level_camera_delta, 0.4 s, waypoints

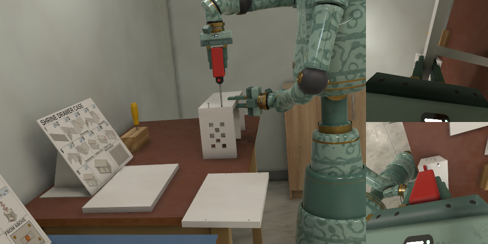R 115 142 1605, -1 100 0, -98 -1 20, 42. L 162 305 1735, -89 -1 45, 0 100 2, 17. Base. Camera 1297, -2 21 98, 99 11 0

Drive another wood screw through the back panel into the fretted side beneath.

R500517501501502499490 L498500499505499500483 B500500500
